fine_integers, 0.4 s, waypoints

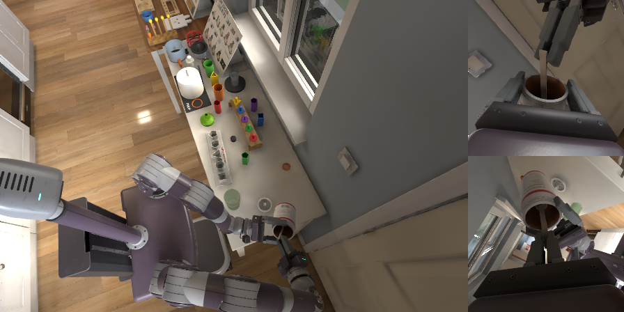R 467 -186 244, 3 89 -45, -73 -29 -62, 11. L 487 -154 206, 89 -45 9, -23 -61 -76, 82. Base. Camera 307 -255 1228, 9 42 -90, 95 -30 -5
46716,-18623,24395,-18938,8408,4780,1082,48698,-15443,20639,-15268,12051,-20770,8170,0,0,0

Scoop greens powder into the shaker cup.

48674,-15725,20827,-18983,9065,5467,6,48676,-15438,20674,-15239,12058,-20772,7222,4,9,1
